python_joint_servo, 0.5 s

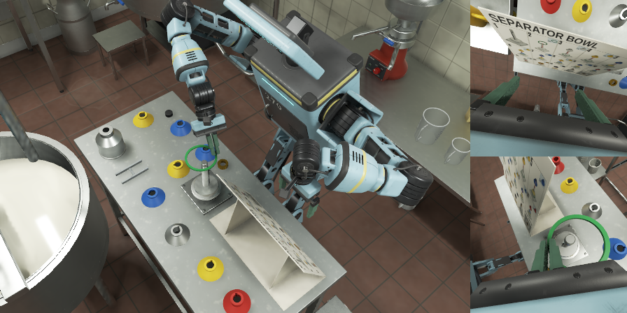R joints 147 27 -124 120 -67 28 3, 416 -1 225, 15 55 -82, 97 -26 0, 5. L joints 152 68 -106 113 114 -106 46, 379 361 333, 0 0 -100, 0 -100 0, 110. Torso joints 467. Base. Camera 936 773 1411, -38 -48 -79, -79 61 1
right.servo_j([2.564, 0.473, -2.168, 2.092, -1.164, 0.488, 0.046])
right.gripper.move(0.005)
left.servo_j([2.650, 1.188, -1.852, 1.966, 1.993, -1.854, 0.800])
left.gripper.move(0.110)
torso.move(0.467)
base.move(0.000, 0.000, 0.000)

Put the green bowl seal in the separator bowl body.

right.servo_j([2.304, 0.427, -2.201, 2.095, -1.701, 0.420, 0.414])
right.gripper.move(0.000)
left.servo_j([2.636, 1.190, -1.844, 1.967, 1.989, -1.853, 0.801])
torso.move(0.468)
